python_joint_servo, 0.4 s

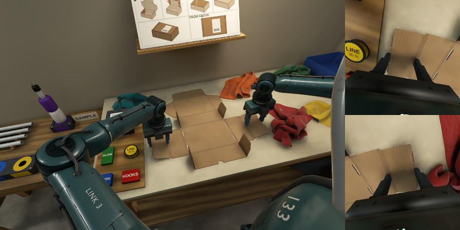R joints 89 39 -100 86 87 -83 46, 519 -224 31, 0 -7 -100, 1 -100 7, 63. L joints 95 40 -109 89 91 -77 50, 511 226 29, 1 7 -100, 3 -100 -7, 63. Torso joints 323. Base. Camera 83 212 600, 71 -9 -70, -20 -98 -7
right.servo_j([1.557, 0.686, -1.739, 1.498, 1.525, -1.447, 0.809])
right.gripper.move(0.063)
left.servo_j([1.663, 0.697, -1.900, 1.553, 1.597, -1.345, 0.873])
left.gripper.move(0.063)
torso.move(0.323)
base.move(0.000, 0.000, 0.000)

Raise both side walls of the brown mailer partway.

right.servo_j([1.628, 0.553, -1.806, 1.481, 1.488, -1.566, 0.916])
right.gripper.move(0.062)
left.servo_j([1.715, 0.555, -1.936, 1.531, 1.561, -1.482, 0.984])
left.gripper.move(0.062)
torso.move(0.322)
